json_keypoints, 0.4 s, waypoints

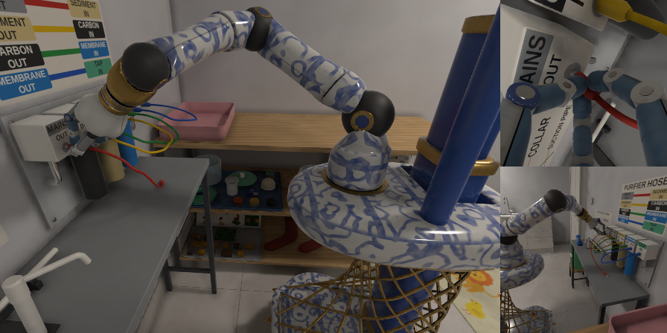R 686 121 1017, 77 -16 -62, -61 12 -78, 5, tips 0 -6 144, 11 6 146, -13 6 146. Base. Camera 297 602 1226, 5 -89 -46, -100 -6 1
{"arm": {"points": [594.4, 140.4, 1091.4, 693.9, 119.5, 1026.4, 678.5, 122.5, 1006.7], "thumb": [0.0, -5.6, 144.3], "index": [11.0, 6.0, 145.9], "middle": [-12.6, 5.5, 145.8]}, "base": [0.0, 0.0, 0.000]}

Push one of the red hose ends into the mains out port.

{"arm": {"points": [600.0, 137.8, 1089.5, 700.8, 116.5, 1026.3, 683.0, 119.9, 1003.5], "thumb": [-1.0, -2.3, 142.8], "index": [-18.0, -4.8, 125.0], "middle": [18.4, -2.5, 125.8]}}
